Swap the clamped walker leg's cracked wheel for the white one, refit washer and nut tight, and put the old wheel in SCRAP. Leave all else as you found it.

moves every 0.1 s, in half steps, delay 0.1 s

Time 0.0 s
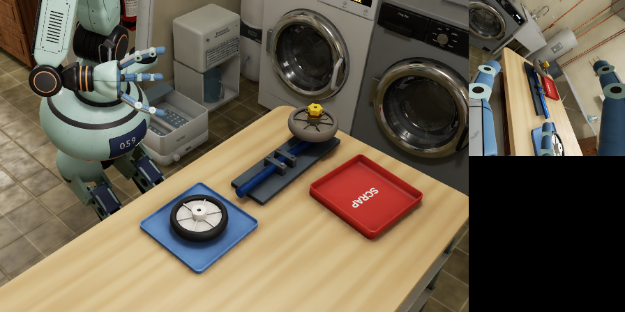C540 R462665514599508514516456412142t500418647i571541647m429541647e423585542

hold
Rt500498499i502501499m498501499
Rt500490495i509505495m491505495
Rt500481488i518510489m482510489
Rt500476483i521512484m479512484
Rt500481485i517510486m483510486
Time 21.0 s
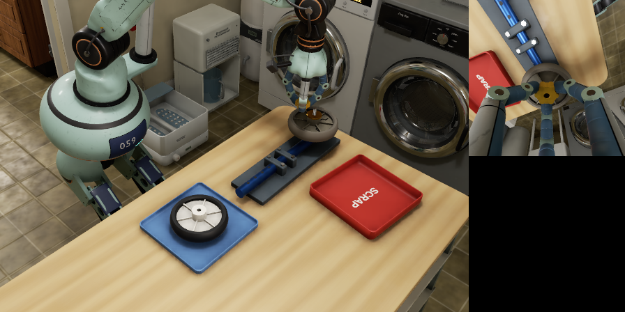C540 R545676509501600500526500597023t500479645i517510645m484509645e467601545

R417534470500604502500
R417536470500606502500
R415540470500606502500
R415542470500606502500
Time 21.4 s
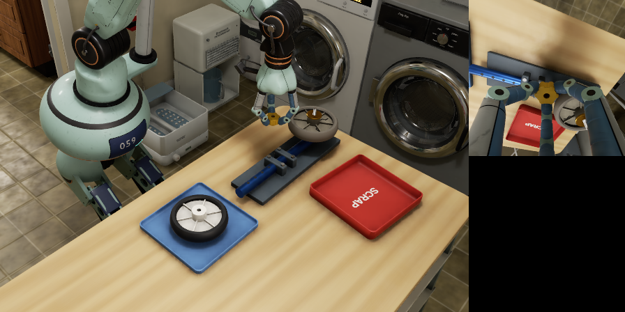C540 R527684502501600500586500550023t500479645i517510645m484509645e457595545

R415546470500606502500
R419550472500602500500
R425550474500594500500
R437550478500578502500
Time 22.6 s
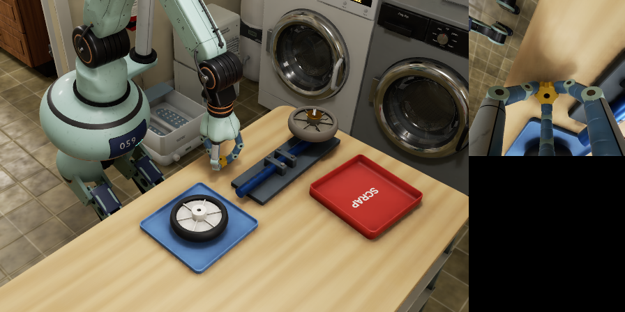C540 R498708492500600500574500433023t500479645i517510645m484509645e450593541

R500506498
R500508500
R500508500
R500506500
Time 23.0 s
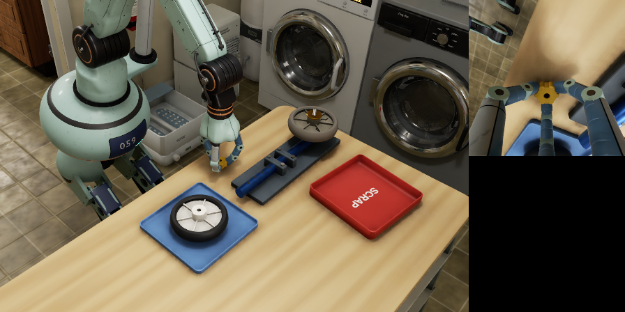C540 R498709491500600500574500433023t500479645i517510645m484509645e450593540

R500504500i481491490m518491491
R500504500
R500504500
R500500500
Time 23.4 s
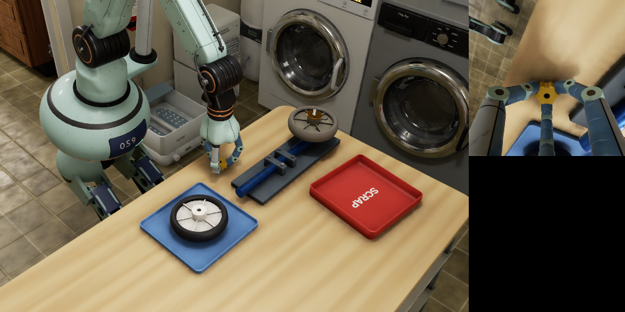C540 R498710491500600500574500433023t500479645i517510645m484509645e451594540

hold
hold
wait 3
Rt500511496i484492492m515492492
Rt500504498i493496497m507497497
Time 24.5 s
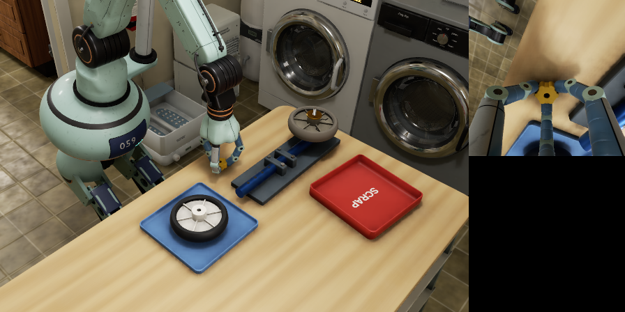C540 R498710491500600500574500433028t500477646i519511646m482510645e451594540

Rt500493501i509506501m490506501
Ri506504501m493504501
R500496500m497502501
R500478500t500499500
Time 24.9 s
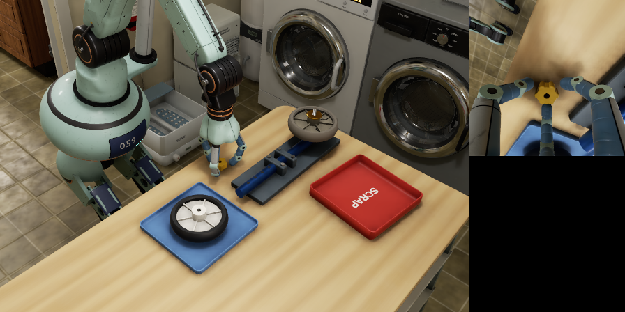C540 R498710491500600500574500433046t500469646i527516646m473515646e451594540

R504460502500502500500
R514452506500510500500
R530452509500520500500
R550450517500534500500
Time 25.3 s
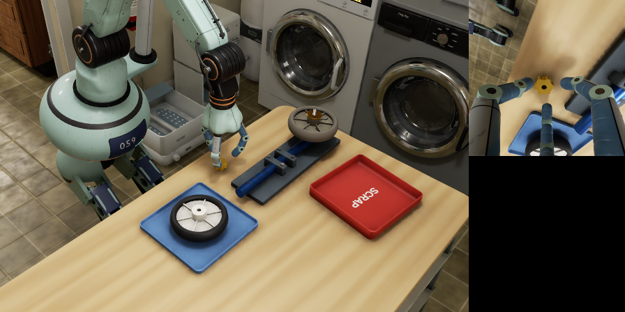C540 R500701492500600500570500429047t500469646i527516646m472516647e449592543

R569450524500548500500
R585448532500558500500
R595448536502566500500
R601452535502570500500
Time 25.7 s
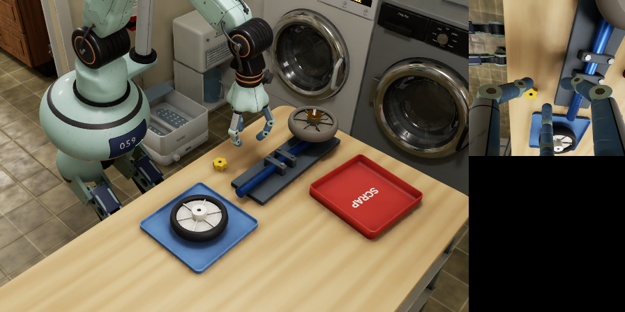C540 R516690498500600499539500408047t500468646i527516646m472516647e451592545

R603456535500570500500
R603460537500572498500
R599464535500570498500
R591470532500564498500
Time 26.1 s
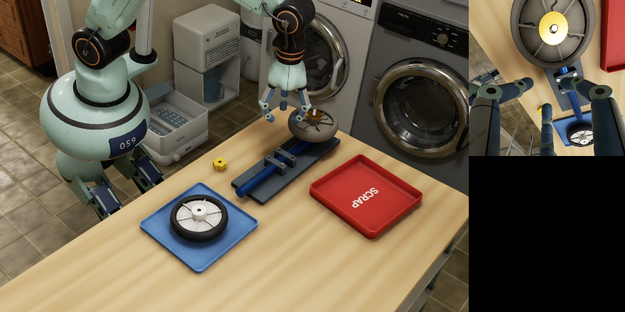C540 R538680506500600499486499401047t500468646i527516646m472516647e462597545

R579480528502554498500
R561492522502544498500
R544500517500532500500
R524502507500516500500
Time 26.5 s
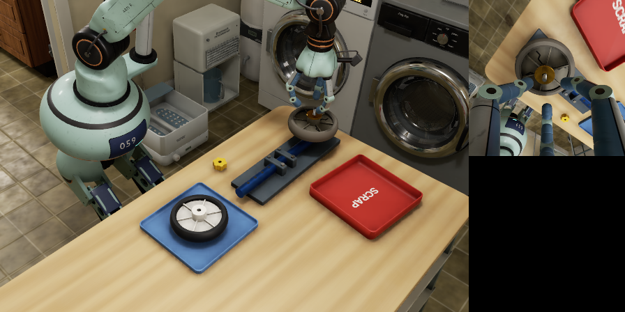C540 R554676512500600500450500413047t500468646i527516646m472516647e473606545

hold
hold
R500500500500500498500
hold
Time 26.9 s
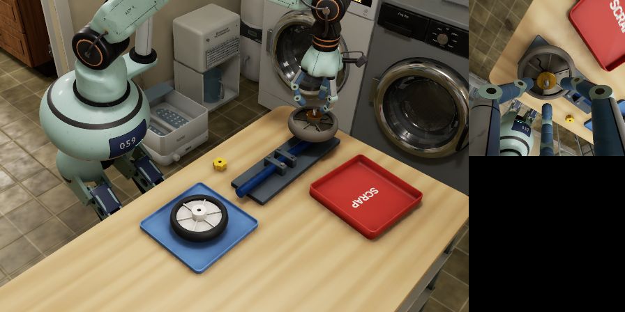C540 R556676512500600500446500416047t500468646i527516646m472516647e476608545

hold
R498522500
R498542500
R500544500
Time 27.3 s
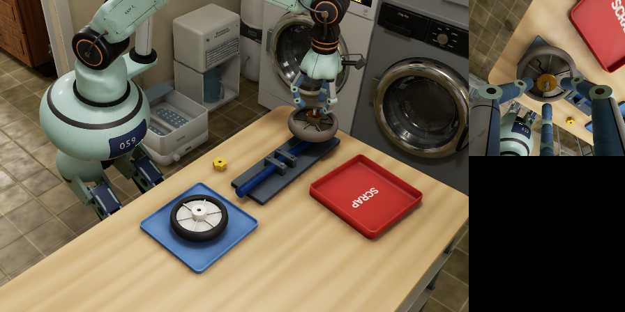C540 R556680512500600500446500416047t500468646i527516646m472516647e476608545

R500532500
R500518500
hold
hold
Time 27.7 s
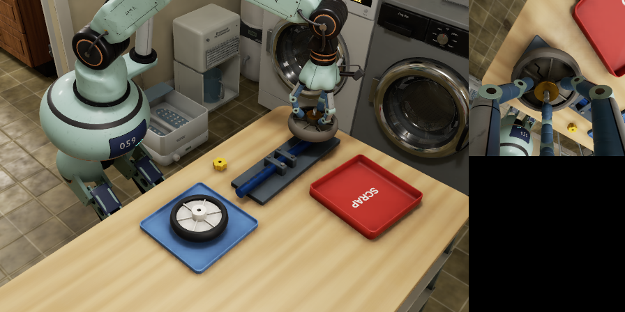C540 R556685512500600500446500416047t500468646i527516646m472516647e476609544

hold
Rt500511500i490494500m510494500
R500500500500502502500t500503499i497498499m504498499
Rt500503500i497498500m503498500
R500500502500500500500t500504500i496497500m504497500
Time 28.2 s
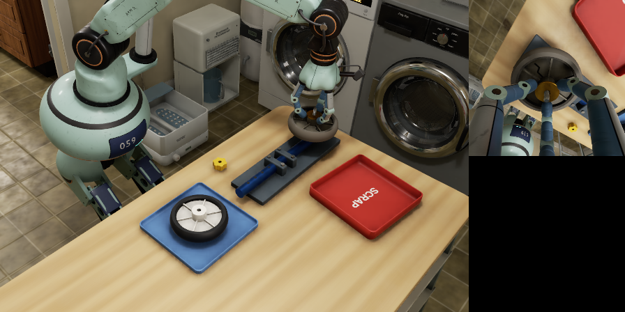C540 R556685512500600500446500416036t500475646i522513647m477513647e477609544

Rt500503501i497498501m504498501
Rt500504500i496498500m504497500
Rt500502499i497498498m503498498
Rt500505497i492496496m507496496
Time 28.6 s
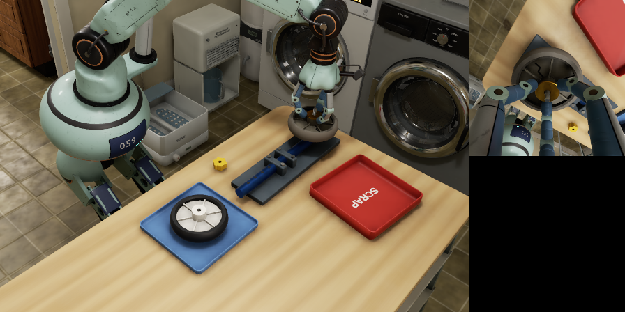C540 R556685513500600500446500416033t500476647i522513647m479512648e477609544

Rt500507497i489494495m510495495
Ri490494496
R500498498
R500492498
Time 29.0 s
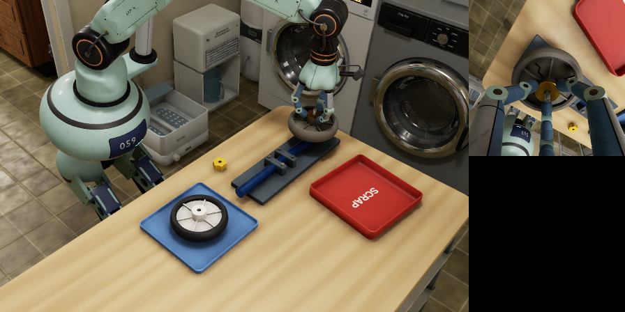C540 R556685513500600500446500416031t500476646i521512646m480511646e477609544

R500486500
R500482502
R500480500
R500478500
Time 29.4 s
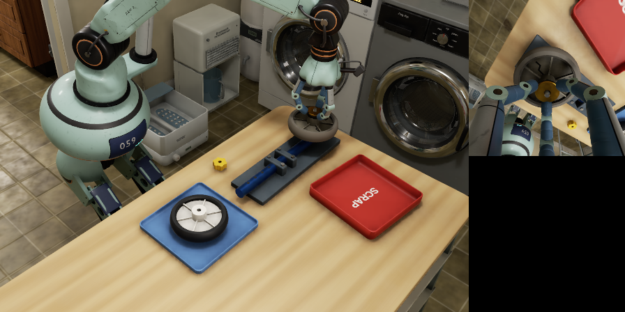C540 R556682513500600500446500416031t500476646i521512646m480511646e476609545

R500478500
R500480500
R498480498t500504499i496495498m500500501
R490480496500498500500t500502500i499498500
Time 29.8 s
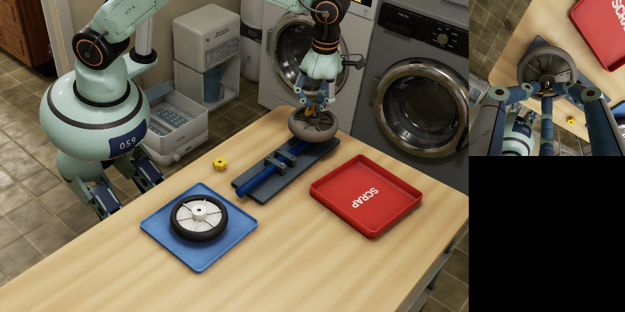C540 R556677513500600500446500416016t500481644i514508644m488507643e476608545

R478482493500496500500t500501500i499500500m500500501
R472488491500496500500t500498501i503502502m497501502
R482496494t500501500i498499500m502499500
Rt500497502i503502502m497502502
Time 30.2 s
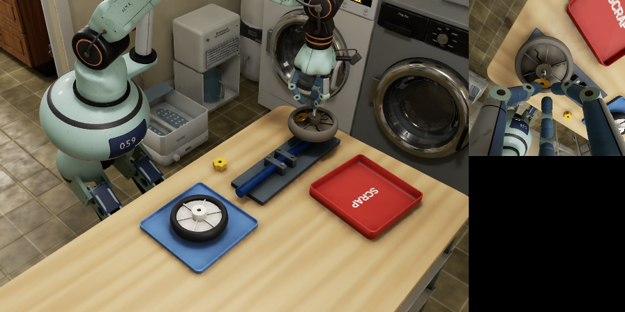C540 R551674511500600500448500415018t500481645i514508645m486508645e472605545

Rt500501500i498499499m502499499
R500498500500496500500t500489501i511507501m489506501
R498492502500482502500t500486500i515508501m485508501
R496486502500464504500t500487501i514508502
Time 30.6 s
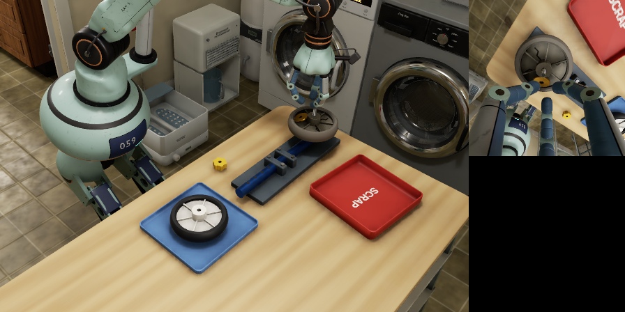C540 R551674511500600500451500413028t500476646i518511645m482510645e472605545

R496488502500448504500
R494492504502436506500
R492494506504422508500m499501500
R492496506504414508500
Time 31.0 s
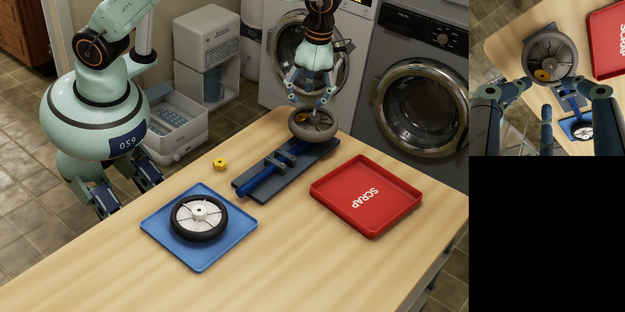C540 R550672512496600500491500400051t500467647i529517647m471516647e472605545

R492498506506408508500
R492500506508406510500
R492504506508408510500
R492506506510410508500
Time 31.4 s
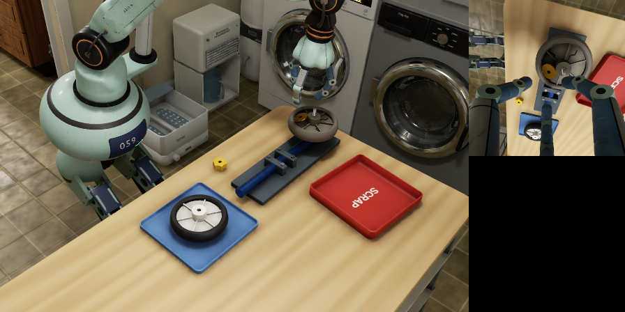C540 R548671513489599500557506418051t500466647i529517647m471517647e474606545

R492506504510418508500
R492508504510428508500
R494510504508442506500
R496514502506456504500
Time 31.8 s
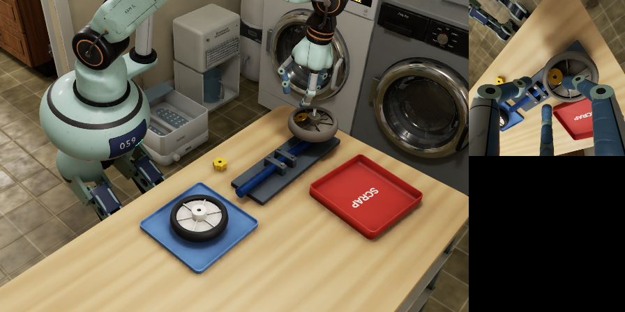C540 R546673514484599500592515465051t500466647i529517647m471517647e475607546

R498522502504474502500
R500524502502490502500
R500514500
R500504500
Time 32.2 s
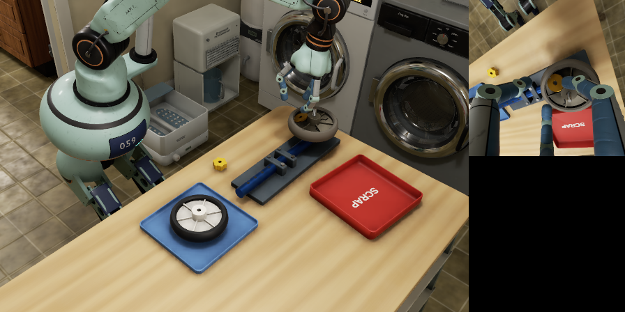C540 R545677515482598499597518481051t500466647i529517647m471517647e476608546

R498500500500500500500
hold
R500506500
R500522500496500500500
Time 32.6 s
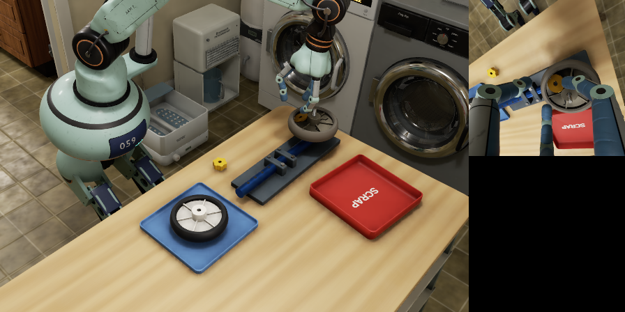C540 R545677515482598499597518481051t500466647i529517647m471517647e476608546

R500534502494500500500
R500536502494502500500
R500530502496502500500
hold
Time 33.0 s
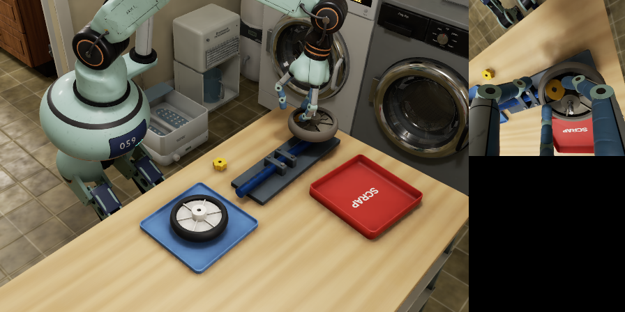C540 R545684515482598496596517480051t500466647i529517647m471517647e477608546

R500504500
hold
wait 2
R500506500
R500510498
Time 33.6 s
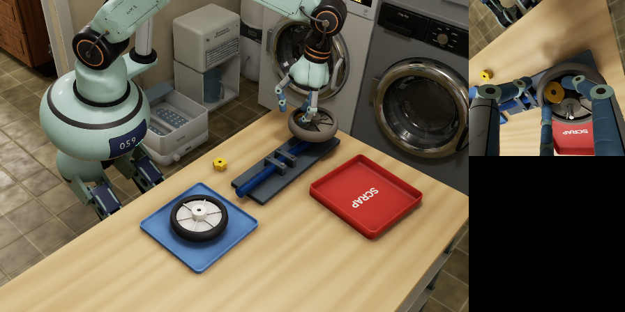C540 R545686515482598495596517480051t500466647i529517647m471517647e477608546

hold
R500504500
hold
R500502500
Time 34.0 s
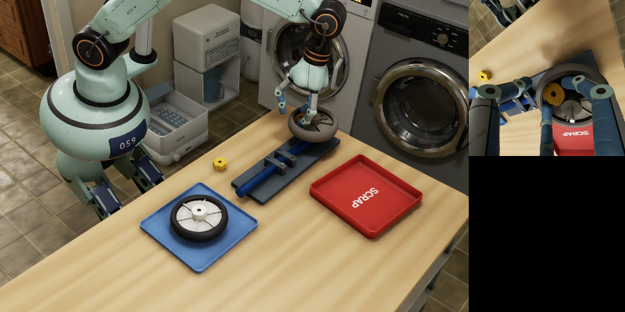C540 R545687515482598495596517480051t500466647i529517647m471517647e477609546

R500502500
hold
hold
Rt500509500i492496500m507496500
Rt500513500i489494500m510494500
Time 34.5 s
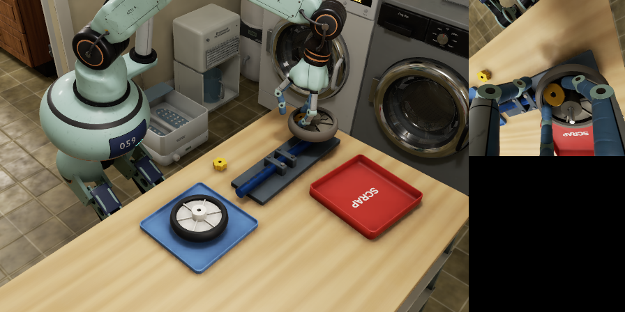C540 R545687515482598495596517480051t500466647i529517647m471517647e477609546

Rm510494500
Rt500502499i496498498m504498499
Rt500501497i492496495m507497496
Rt500502497i491495495m509496495
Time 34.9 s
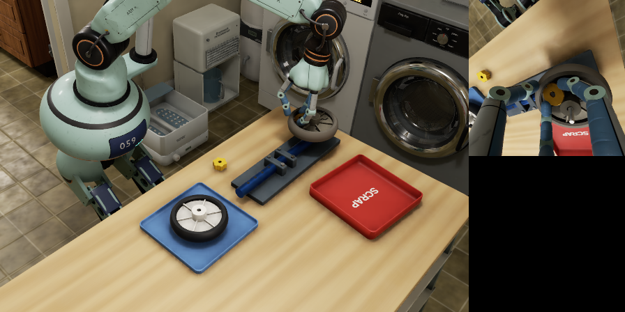C540 R545687515482598495596517480034t500478647i524513648m476513648e477609546

Ri491496496
hold
hold
hold
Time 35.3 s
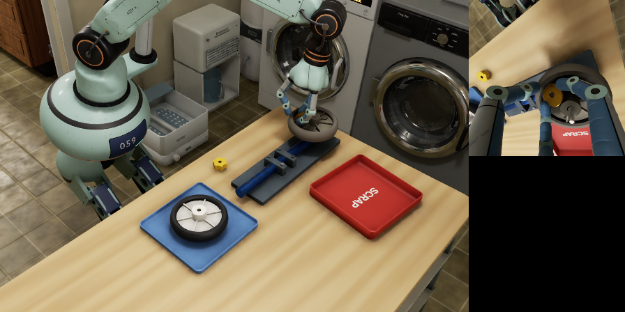C540 R545687515482598495596517480032t500480644i523511646m476511646e477609546

hold
R500496500
R500492500
R500490500
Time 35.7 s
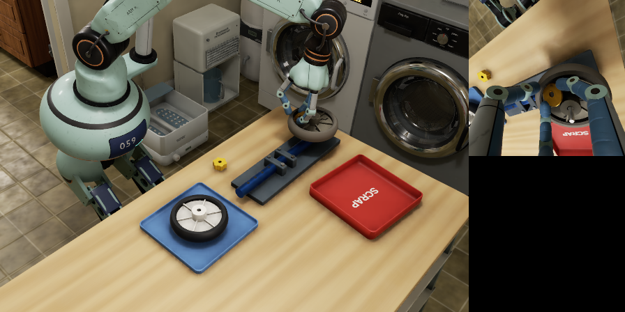C540 R545687515482598495596517480032t500480644i523510646m476511646e477609546

R500486500
R500482500
R500480500
R500478500
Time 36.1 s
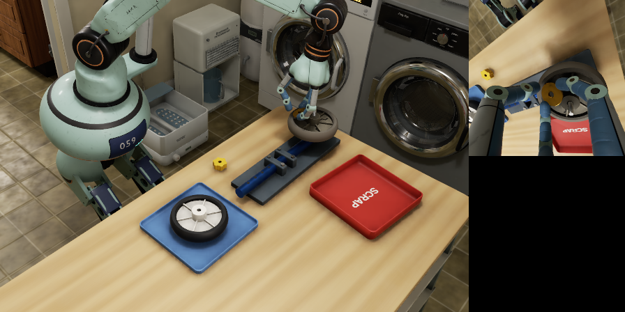C540 R545684515482598495596517480031t500480644i523510646m476510646e477608546

R500476500
R500474500
R500474500
R500484500
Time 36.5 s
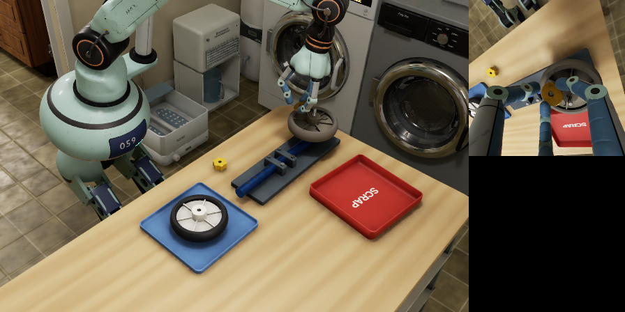C540 R545678515482598495596517480031t500480644i523510646m476510645e476608547

hold
hold
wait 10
R484498492500500504500
R468500483502500508500
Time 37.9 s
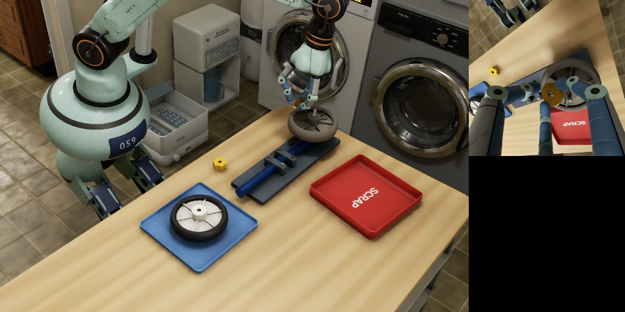C540 R545677515482598495596517480031t500480644i523510646m476510645e476607547

R451508475504502512500
R441518471504504514500
R433524468504502514500
R429528466506502516500
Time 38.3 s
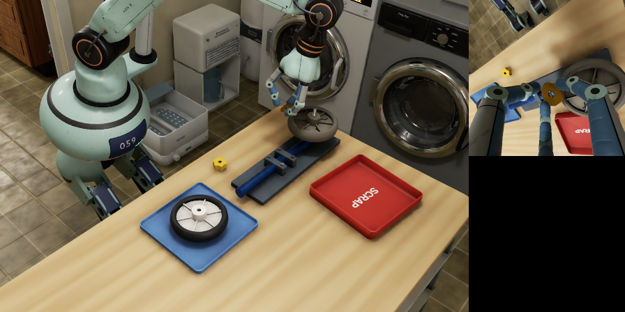C540 R535679510474597498594525479031t500480644i523510646m476510645e473606545

R429532466506504516500
R429534466506504516500
R429536466504502516500
R431536466504502516500
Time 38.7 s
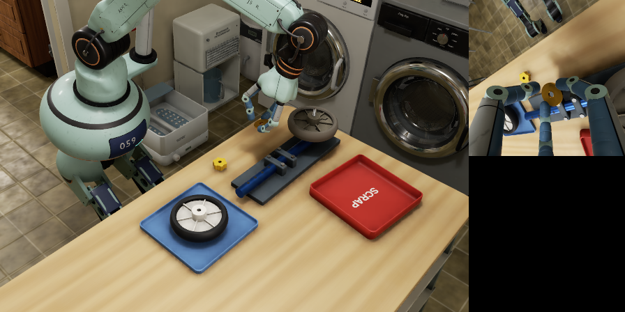C540 R519686502463593503591536478031t500480644i523510646m476510645e469605540

R435536468504502516500
R437538470504502516500
R443540473504502514500
R453536477504502510500
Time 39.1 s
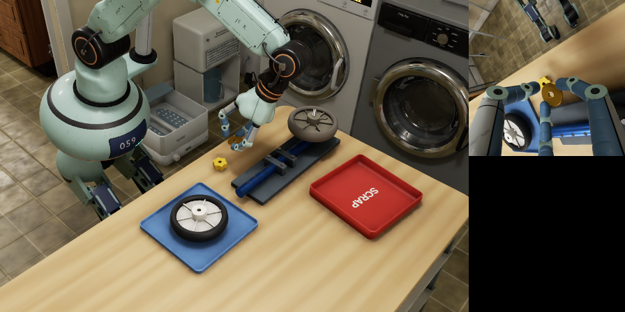C540 R505694495453588507585548479031t500480644i523510646m476510645e468606536

R472532487502502506500
R486530494
R496518498
hold
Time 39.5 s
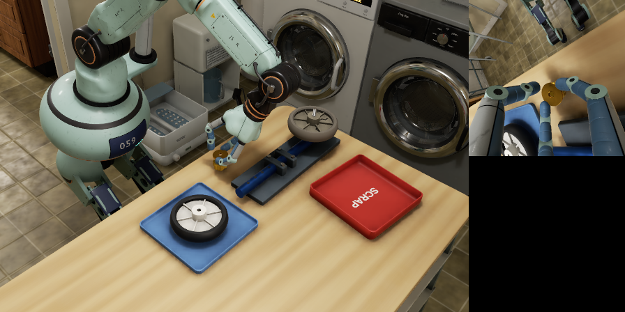C540 R497701492448585510582552478031t500480644i523510646m476510645e468608532

R500500500
hold
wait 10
R500500500500500502500
R502504500500500508500
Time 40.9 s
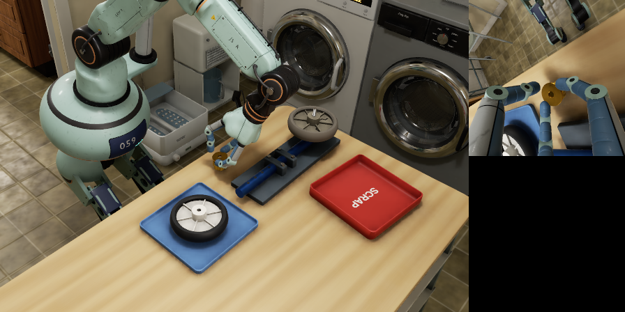C540 R497702492449585510582552478031t500480644i523510646m476510645e469609532

R502508500500500512500
R502510500500500512500
R502508500500500510500
R500508500
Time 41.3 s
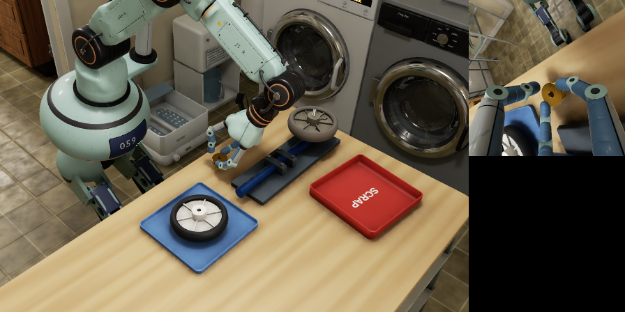C540 R497703492443581510579558478031t500480644i523510646m476510645e472612531

R500508500500500502500
R500506500
R500506500
R500504500
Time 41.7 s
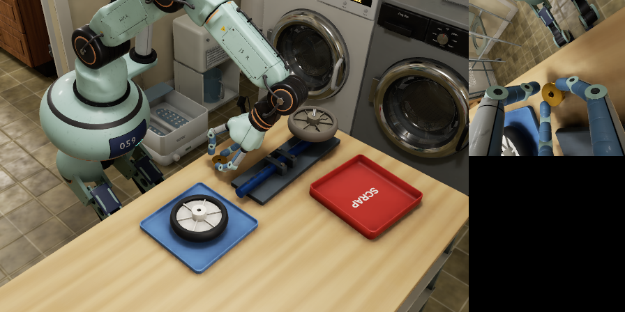C540 R497705492440580510577560478031t500480644i523510646m476510645e473614530

R500504500
R500504500
R500500500
hold
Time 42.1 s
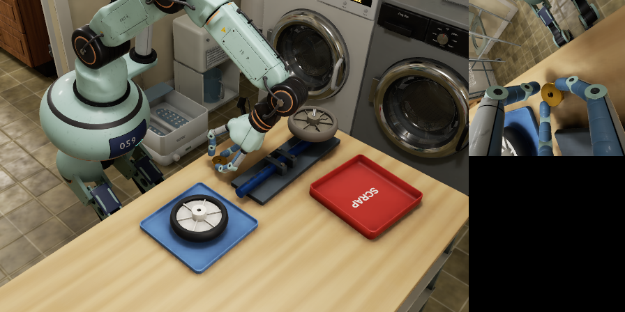C540 R497705492440580510577560478031t500480644i523509645m476510645e473614530

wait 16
Rt500498501i494500499m506500499
Rt500492502i500504500m501503500
Rt500489502i504506501m497506501
Rt500490502i505507501m496506501
Ri504506501m496505501
